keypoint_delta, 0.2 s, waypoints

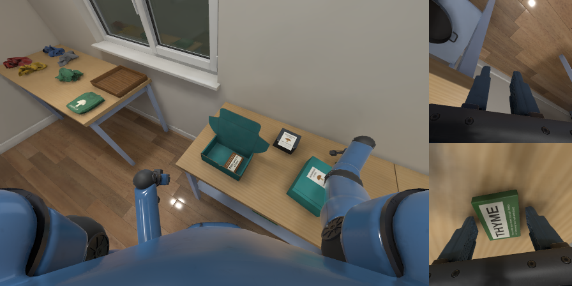R 748 744 358, 34 94 -5, 12 0 99, 72. L -263 726 273, -1 94 35, -100 -1 1, 31. Base. Head 0 55. Camera 762, 0 82 57, 100 0 0

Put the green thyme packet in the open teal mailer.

R500500500501500505500500496 L500500500 B500500500
